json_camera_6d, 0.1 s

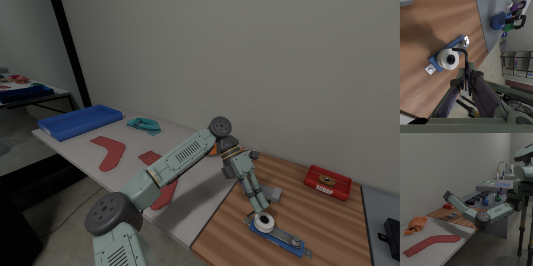R 166 204 509, 44 87 -23, 25 -36 -90, 5. Base. Camera 524, 0 -89 -46
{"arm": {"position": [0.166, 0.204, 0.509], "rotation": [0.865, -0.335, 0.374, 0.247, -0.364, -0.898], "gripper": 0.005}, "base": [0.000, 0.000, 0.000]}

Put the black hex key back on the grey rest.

{"arm": {"position": [0.173, 0.202, 0.522], "rotation": [0.900, -0.345, 0.265, 0.195, -0.226, -0.955], "gripper": 0.000}, "base": [0.000, 0.000, 0.000]}
